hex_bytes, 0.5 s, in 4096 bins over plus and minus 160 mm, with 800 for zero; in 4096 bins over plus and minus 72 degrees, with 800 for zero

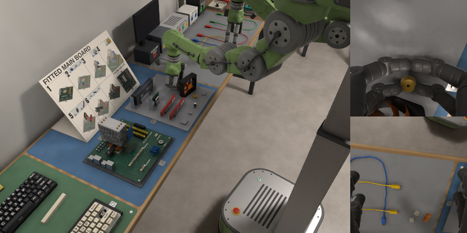R 264 747 1323, 0 100 0, -32 0 -95, 126, tips 18 -74 147, 18 74 147, -18 74 147, -18 -74 147. L -18 916 1174, 0 100 0, 30 0 95, 0, tips 18 9 130, 18 -4 130, -18 -16 130, -18 16 131. Base. Camera 930, -1 69 72, 100 2 0

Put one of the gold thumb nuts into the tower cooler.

8008008008008008000008008008008008008008008008008008008007FF7FB6F3800800800FFF800800800800800800800800800800800800800800800
